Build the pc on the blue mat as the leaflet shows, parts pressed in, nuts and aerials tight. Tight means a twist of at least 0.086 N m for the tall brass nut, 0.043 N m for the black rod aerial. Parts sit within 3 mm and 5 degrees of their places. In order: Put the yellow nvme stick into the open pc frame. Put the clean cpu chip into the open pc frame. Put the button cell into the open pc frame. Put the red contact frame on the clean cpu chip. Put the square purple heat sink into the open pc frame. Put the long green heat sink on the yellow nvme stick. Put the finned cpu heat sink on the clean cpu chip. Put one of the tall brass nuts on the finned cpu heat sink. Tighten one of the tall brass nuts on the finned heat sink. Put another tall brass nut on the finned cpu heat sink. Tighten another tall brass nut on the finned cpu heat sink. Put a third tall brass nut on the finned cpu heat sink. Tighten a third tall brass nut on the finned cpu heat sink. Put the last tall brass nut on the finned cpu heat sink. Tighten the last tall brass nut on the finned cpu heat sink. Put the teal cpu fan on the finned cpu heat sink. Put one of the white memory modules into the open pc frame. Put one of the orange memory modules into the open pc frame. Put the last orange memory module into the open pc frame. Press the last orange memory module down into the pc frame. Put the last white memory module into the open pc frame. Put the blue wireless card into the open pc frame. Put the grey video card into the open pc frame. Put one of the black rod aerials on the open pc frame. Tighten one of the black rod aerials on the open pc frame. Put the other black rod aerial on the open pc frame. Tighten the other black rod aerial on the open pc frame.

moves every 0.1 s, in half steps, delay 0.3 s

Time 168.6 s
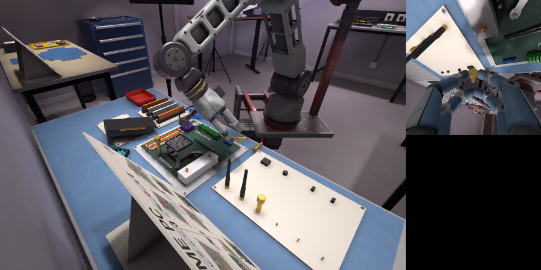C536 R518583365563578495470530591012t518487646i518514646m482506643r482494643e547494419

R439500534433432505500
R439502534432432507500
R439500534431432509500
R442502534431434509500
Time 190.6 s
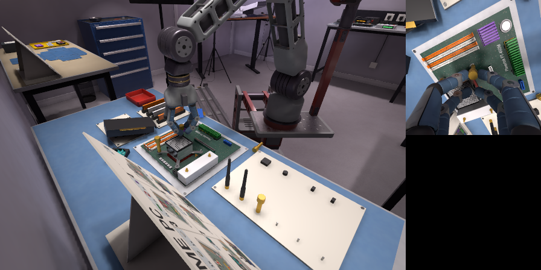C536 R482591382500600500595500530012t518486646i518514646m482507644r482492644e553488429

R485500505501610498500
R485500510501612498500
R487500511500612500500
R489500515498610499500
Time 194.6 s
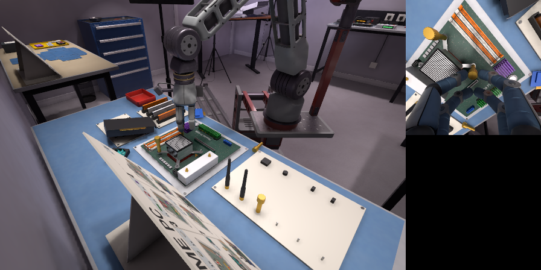C536 R486591387500600499489501599018t518483647i518517646m482508644r482491643e556486432

R487500511500388500500m500507502r500494502
R484500507499388502500m500505501r500495502
R484500504499386502500m500503501
R483500502501386503500
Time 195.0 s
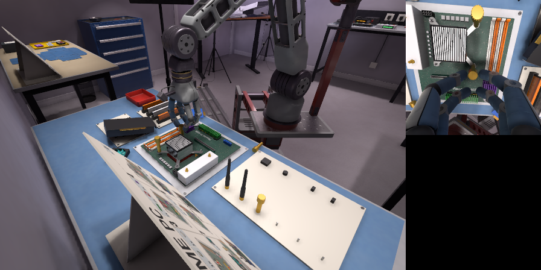C536 R484591390500600500419500558019t518482647i518517646m482513645r482487645e556486433

R483500497502388501500
R482500495500388500500r500499500
R484500491500388500500
R488500489499386502500
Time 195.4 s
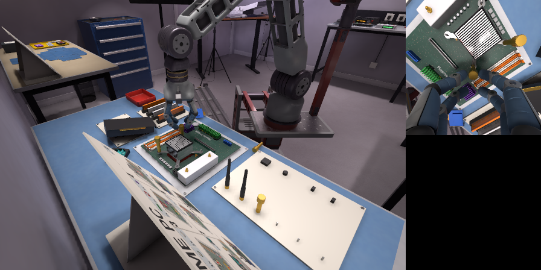C536 R480591391499600500402499479019t518482647i518517646m482517646r482483647e554487433

R493500484501386503500
R494498483501388503500
R497500482500388500500
R500502484500388500500
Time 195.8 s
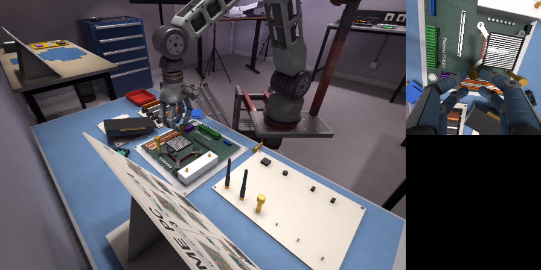C536 R477591389500600499450499413019t518482647i518517646m482517646r482482647e551488431

R504502484500386500500
R509498484501386503500
R511500485501388503500
R513500489500388500500
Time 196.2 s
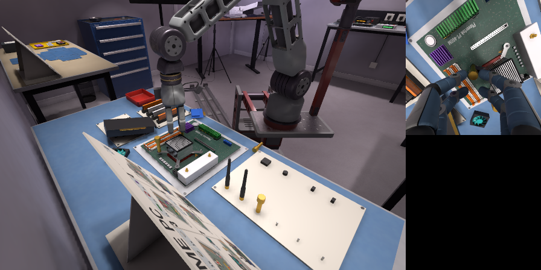C536 R477591385500600500530500405019t518482647i518517646m482517646r482482647e550489429

R514500492500388500500
R516498496499388502500
R519500499499386502500
R517502503502394501500
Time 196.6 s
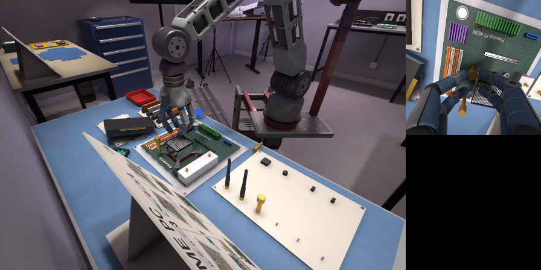C536 R479591383500600500591500458019t518482647i518517646m482517646r482482647e551489428

R511500501502434501500
R504498500500476500500
R500500500
hold
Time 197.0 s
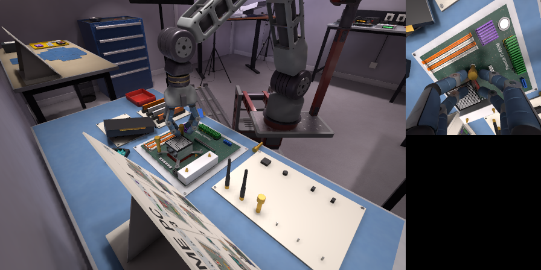C536 R483591382500600500594500534019t518482647i518517646m482517646r482482647e553488429

hold
hold
R499500502t500504500i500497500m500497500r500503500
R499500502500502500500t500506500i500495500m500495500r500505500
Rt500506500r500505500
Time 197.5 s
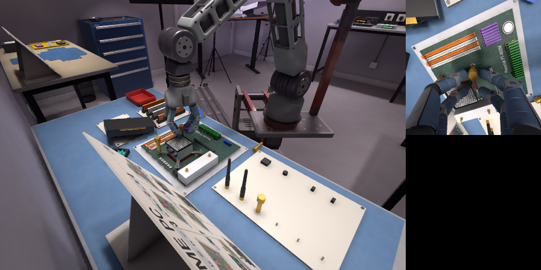C536 R483591382500600500592500538019t518482647i518517646m482517646r482482647e554488429

R500500500500502500500t500502499i500499500m500499500r500501500
R500500500500506500500t500506497i500492497m500494497r500506497
R500500500500510500500t500511494i500485493m500488494r500512494
R498500499500520500500t500514494i500482492m500484493r500516493
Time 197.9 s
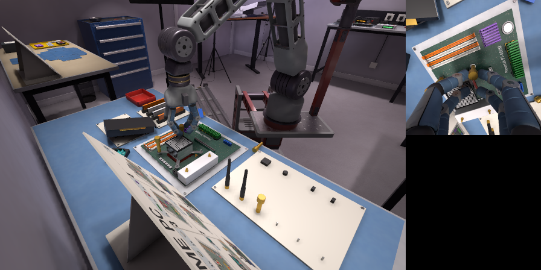C536 R483591383500600500593500537014t518485648i518515647m482513646r482487647e554488429

R496500500501534498500m500489495r500511495
R489498499501564498500
R487498499500592500500t500514494r500509496
R485500503500608500500
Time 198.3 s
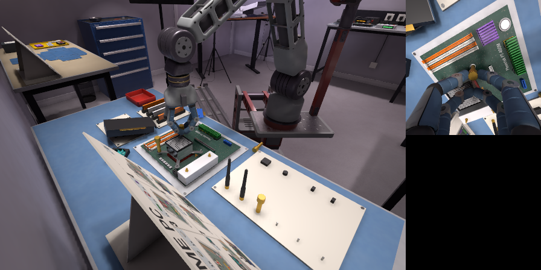C536 R482591382500600500597500526011t518486646i518514646m482506643r482494643e553488429

R485500505500610500500i500483492
R486498508500610500500
R487498511500610500500
R489500515499612497500t500512495i500484493m500493497r500507497
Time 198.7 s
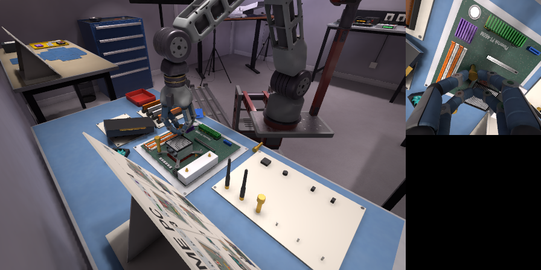C536 R479591383500600500592500460011t518486646i518514646m482505643r482494643e552489428

R493498517498612499500t500513494i500482492m500491496r500509496
R496498516500610500500t500513495
R499498518501610498500
R502498517501610498500
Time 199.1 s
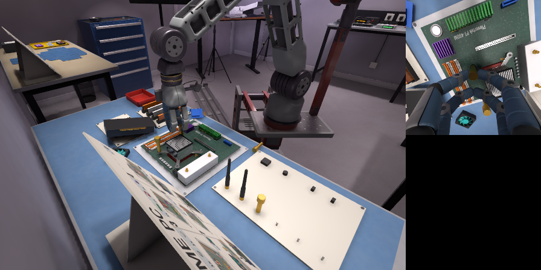C536 R477592385500600500533500406011t518487646i518514646m482506643r482494643e550489429

R506498517500610500500
R510498515500610500500
R511498513500612500500
R513498510500612500500
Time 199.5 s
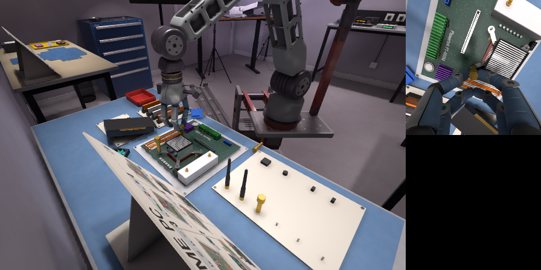C536 R477591389500600500454500411011t518487647i518514646m482505643r482494643e551489430

R515500506498610499500
R516500504498610499500
R516498500499610497500
R515498497501612498500
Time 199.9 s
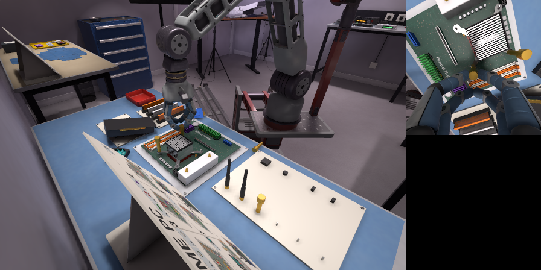C536 R480591391499600500404500473011t518487647i518514646m482505643r482494643e553487432

R515498495500612500500
R514498492500610500500
R511500488500610500500
R508500486501612498500
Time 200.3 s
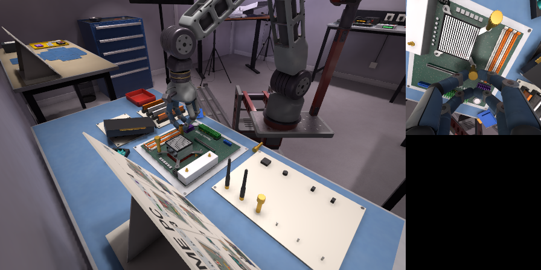C536 R483591390500600500414500552011t518486647i518514646m482505643r482494643e555486433

R506498485498612499500
R502500485500610500500
R499500486501610498500
R496498484501610498500
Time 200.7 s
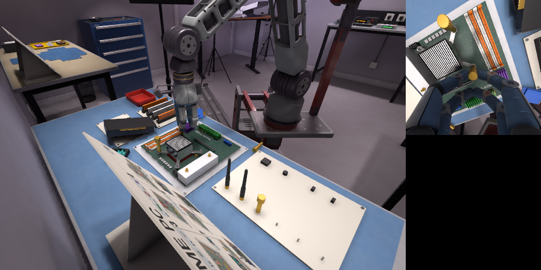C536 R485592387500600500479500598011t518486647i518514646m482505643r482494643e556486432

R494500487500604500500
R495500493500566500500
R499500497500524500500
R500500500500504500500
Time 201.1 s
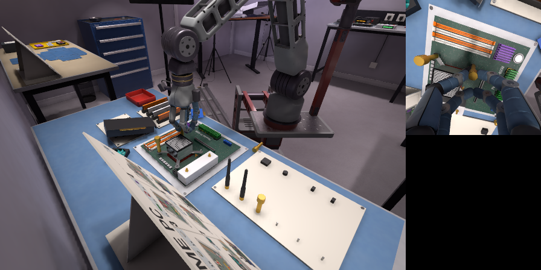C536 R485591384500600500556500583011t518486647i518514646m482505643r482494643e555487430

hold
Rt500510496i500487495m500493497r500507497
R502500501500494500500t500504499i500495499m500498499r500502499
R503500502500482500500t500499500i500501500m500501500r500499500
R505500507500446500500
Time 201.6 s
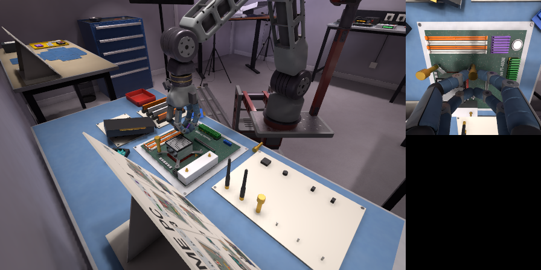C536 R484592384500600500572500570011t518486647i518514646m482505643r482494643e555487430

R506500513500410500500t500499500m500501500r500499500
R507500516500392500500i500501500
R504500516500386500500t500498500i500503500m500503500r500497500
R499498518499386502500t500497499
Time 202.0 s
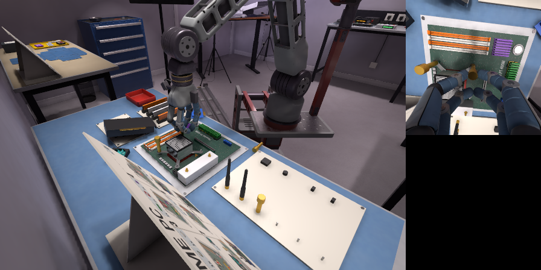C536 R485591384500600500557500582015t518484647i518515647m482507643r482492644e555487430

R495500518499388502500t500498499i500501500m500502500r500498500
R491500516502388501500m500505502r500496502
R490500513502386501500t500501500m500506502r500495502
R487500511499386502500m500506502r500494502
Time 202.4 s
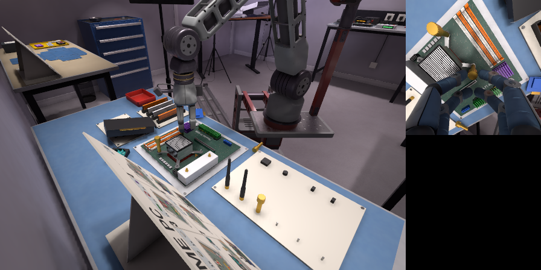C536 R486591388500600500479500598019t518482647i518517646m482509643r482490643e556486432

R484500507499388502500
R484500504500388500500m500503501r500497501
R483500502502386501500i500501500m500502501
R482500499500386500500
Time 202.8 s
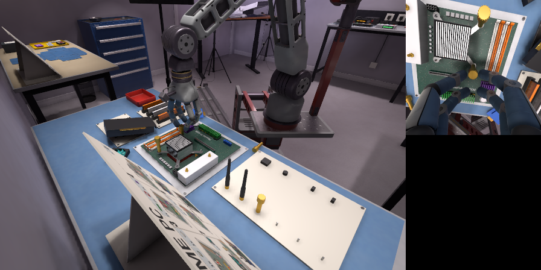C536 R483591391500600500413500550019t518482647i518517646m482515645r482485645e556486433

R485500494500388500500
R485500489500388500500
R487500486499386502500
R490500485499386502500
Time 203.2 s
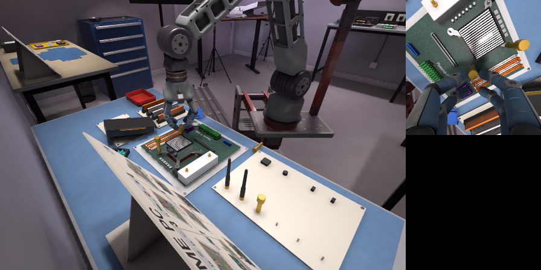C536 R480591391500600500405500469020t518482647i518518646m482517646r482483646e553487432

R493500484501388503500
R497502485502388501500
R501500482500388500500
R505500482500386500500
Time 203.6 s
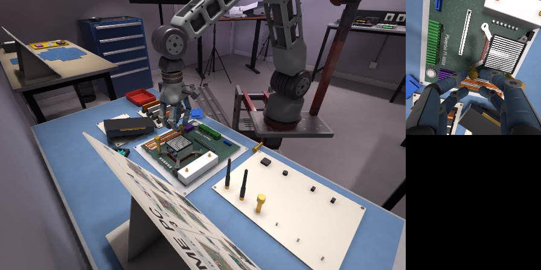C536 R477591389500600500459500409020t518482647i518518647m482517646r482483646e551488431

R509500484500386500500
R510500487500388500500
R513500489499388502500
R516500493499388502500
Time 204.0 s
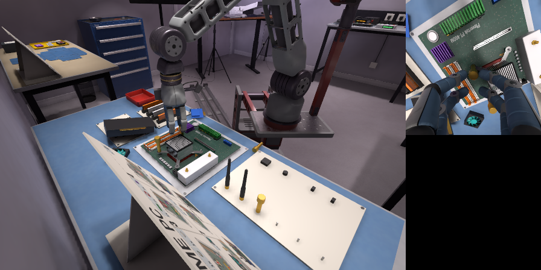C536 R477591385500600500540500408020t518482647i518518647m482517646r482483646e550489429

R516500496500388500500
R517500498500386500500
R516500500500394500500
R510500503499434502500
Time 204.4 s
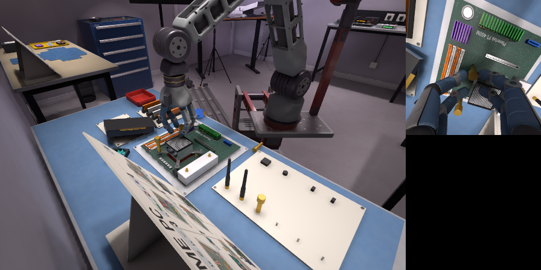C536 R480591383500600500595500468020t518482647i518518647m482517646r482483646e552489428

R503500502499476502500
R500498500500496500500
R500500500
Rt500502500i500498500m500499500r500501500
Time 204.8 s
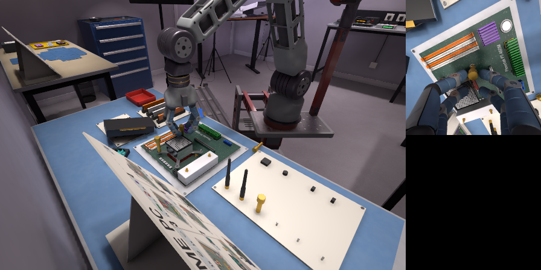C536 R483592382500600500593500536020t518482647i518518647m482517646r482483646e553488429

R500500500t500506500i500495500m500495500r500504500
R498500499500502500500
R498500499501504498500t500500499i500495500m500495500r500504500
Rt500504498i500495498m500496499r500503499
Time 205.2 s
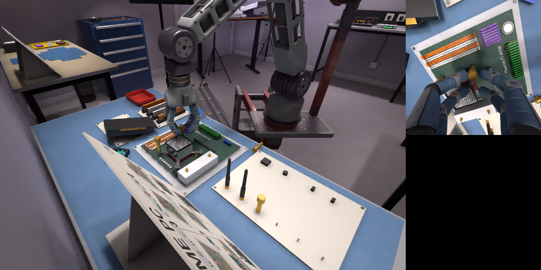C536 R483591383500600500593500538019t518483647i518518647m482517646r482483646e554488429

R498502499500506500500t500512495i500486494m500488494r500512495
R498500499499510502500t500518493i500477489m500480490r500520490
R498500499500518500500t500519491i500475487m500481489r500520489
R497500498500532500500i500474487r500516491
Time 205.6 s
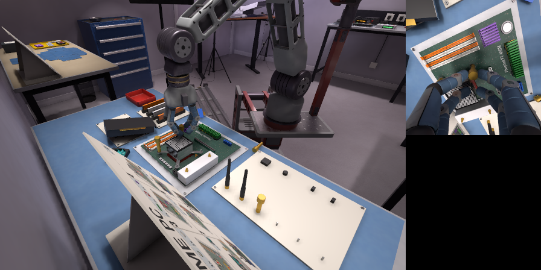C536 R483591383501600500593499536014t518485647i518515647m482512646r482487646e553488429

R489500499500566500500m500484492r500516492
R485500498500596500500m500485492
R483500502501610498500t500518492
R483500506501614498500
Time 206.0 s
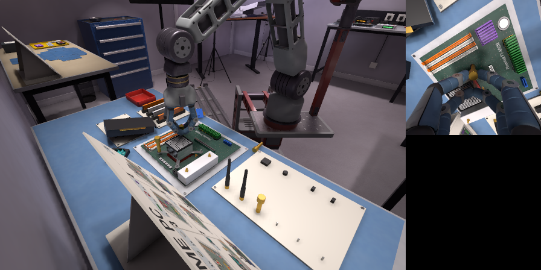C536 R482592382500600500597500522011t518487646i518514646m482505642r482494643e553488428

R485500510500614500500
R489500512502612501500
R490500513500612500500
R493500517500614500500
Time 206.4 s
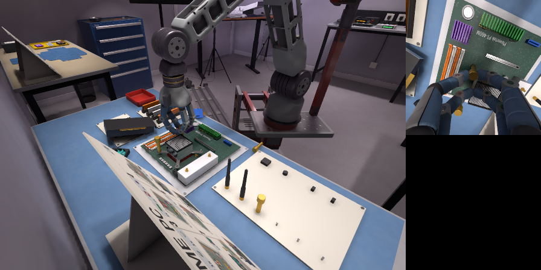C536 R479592383501600500586500449011t518487646i518514646m482505643r482494643e550489428

R497500517500614500500
R500500516500614500500
R502498517500614500500
R507498516500614500500
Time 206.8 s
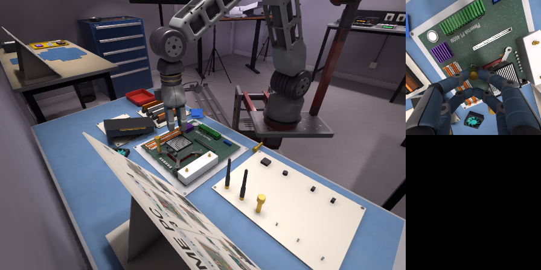C536 R477592386500600500519500402011t518487646i518514646m482505643r482494643e550489429

R510500515500614500500
R512500511500614500500
R514498508500612500500
R515498506500612500500
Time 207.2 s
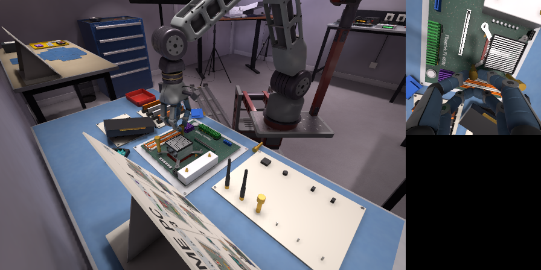C536 R478592389500600500440500420011t518487646i518514646m482505643r482494643e551488431

R517500503500614500500
R517500498500614500500
R516498496500614500500
R514498492500614500500
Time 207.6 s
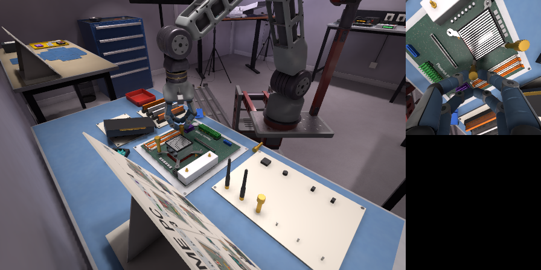C536 R481592391500600501400500491011t518487647i518514646m482505643r482494643e554487432

R513500489500614500500
R510500487500614500500
R506500485498614499500
R503500486498608499500
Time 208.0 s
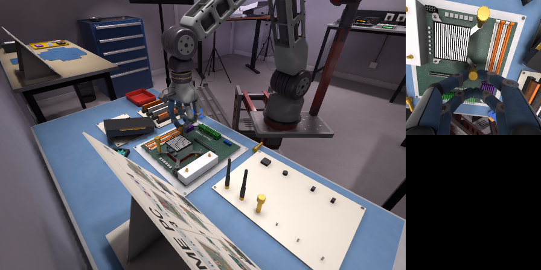C536 R484592390500600501427499568011t518486647i518513646m482505643r482494643e556486432

R502498488501584498500
R500498491501556498500
R499500495500542500500
R499500495500538500500
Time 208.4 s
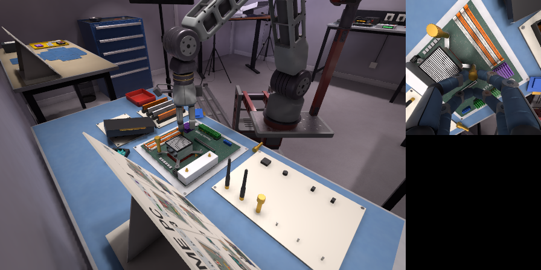C536 R485592387500600500500500600011t517486647i518513646m482505643r482494643e556486431

R502500501500490500500
hold
R501500503
hold
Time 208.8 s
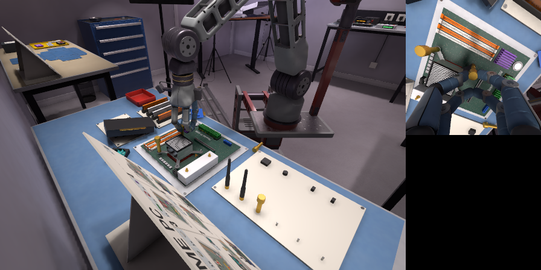C536 R485592385501600500535500594011t517487647i518513646m482505643r482494643e555487430

hold
R499500497500514500500t501520491i499473486m500483491r500518491
R499500495500524500500t501521490i499471485m500481490r500519490
R498500496500518500500i499471484m500481489r500520489
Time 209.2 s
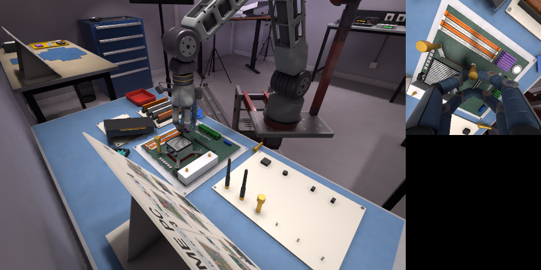C536 R485592386501600500524500597011t517487647i518513646m482505643r482494643e556486431

R499500497500508500500i499471484
Ri499471484
Ri498470484
Rt502516493i499477489m500485492r500515492
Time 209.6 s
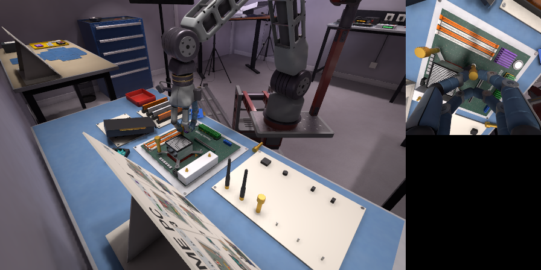C536 R485592385501600500535500594010t517487647i518514646m482505643r482494643e555487430

Rt501506498i500492497m500495498r500505498
R500498500t500499500i500500501m500501500r500499500
R500490500i500501500
R500482500t500499500
R500474500i500500499m500501500r500500499
R500474500t500497499i500502499m500502500r500498500
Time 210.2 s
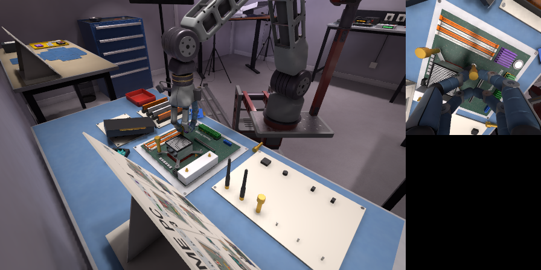C536 R485591385500600500535500594013t517486647i518515647m482506643r482493644e555487430

R500484500t500494499i500506499m500509501r500491501
Rt501495500i500505500m500511502r500490502
R500500500m500510502r500490502
Rm500506502r500494502
